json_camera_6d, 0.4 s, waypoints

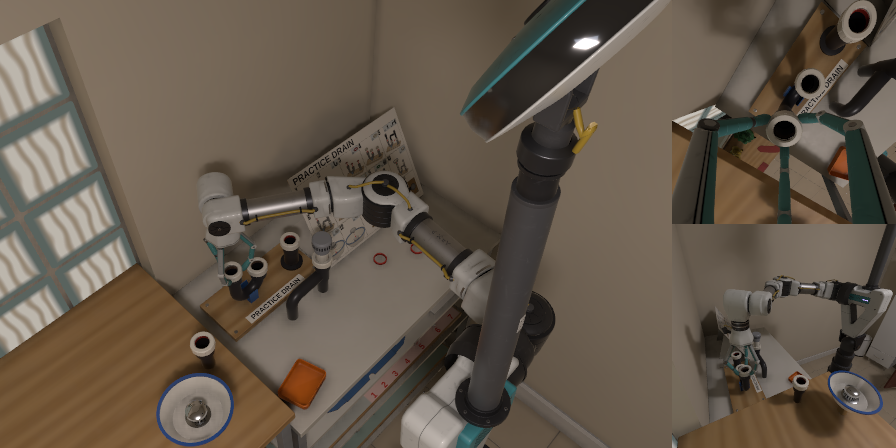R -265 119 1649, 0 64 77, 79 47 -39, 46, tips 0 -29 198, 26 15 199, -26 16 199. Base. Camera 1522, 0 -64 -77
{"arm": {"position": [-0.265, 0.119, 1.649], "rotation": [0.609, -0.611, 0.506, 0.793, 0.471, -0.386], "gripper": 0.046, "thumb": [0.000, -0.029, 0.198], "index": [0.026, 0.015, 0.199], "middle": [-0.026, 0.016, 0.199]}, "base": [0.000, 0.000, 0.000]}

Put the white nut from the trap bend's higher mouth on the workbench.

{"arm": {"position": [-0.265, 0.117, 1.646], "rotation": [0.347, -0.723, 0.597, 0.938, 0.270, -0.218], "gripper": 0.033, "thumb": [0.000, 0.002, 0.188], "index": [-0.016, -0.009, 0.181], "middle": [0.015, -0.010, 0.181]}, "base": [0.000, 0.000, 0.000]}
